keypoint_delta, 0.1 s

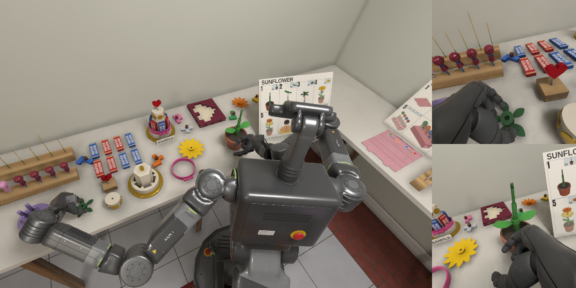R 153 767 624, -70 71 8, 12 0 99, 24, tips 15 20 124, 15 74 125, 7 43 74, -10 40 66, -22 39 59. L -441 866 386, 32 91 28, 64 1 -77, 24, tips 15 -20 125, 15 -74 125, 6 -44 75, -10 -40 67, -21 -39 60. Base. Camera 886, 7 76 64, 100 -8 0

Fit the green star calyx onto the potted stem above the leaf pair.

R500500500t499501500i500499500m500500499r500500499l500500500 L500502500495500506505500494t499495500i500506500m500500500l500500500 B500500500
